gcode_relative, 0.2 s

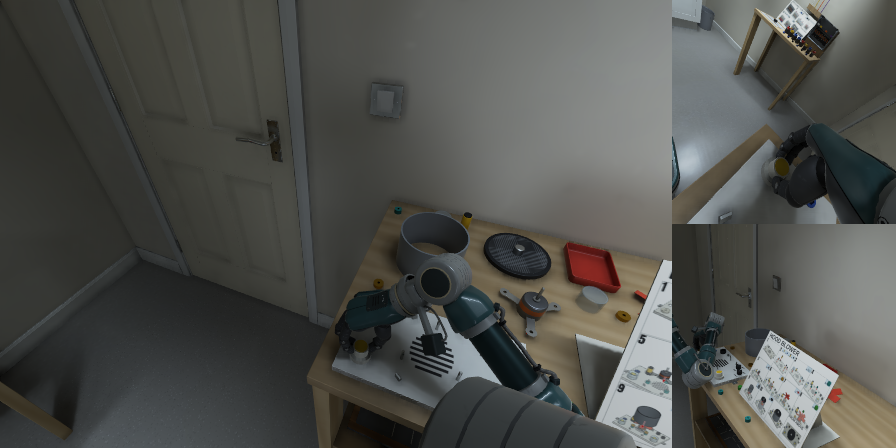R 294 -328 925, 2 5 -100, 81 58 5, 21, tips 14 29 123, 24 66 125, 6 65 124, -10 43 56, -22 42 51. Base. Head -46 40. Camera 106 -64 1493, 53 -55 -64, -72 -69 0

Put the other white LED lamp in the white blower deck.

G91 G1 X0.1 Y-0.2 Z4.4 A0.0 B0.0 C0.0 S6.5
